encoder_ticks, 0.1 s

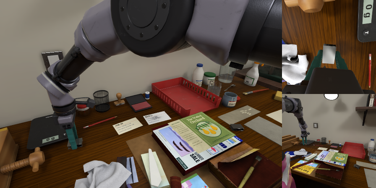R joints 19 76 4 49 -22 64 -66, 954 -333 826, 0 0 -100, 54 -84 0, 31. Camera 586 -7 1258, 28 -83 -48, -95 -32 0
2269,2908,2090,2611,1799,2781,1295,31

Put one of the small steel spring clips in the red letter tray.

2279,2889,2091,2638,1800,2771,1290,1
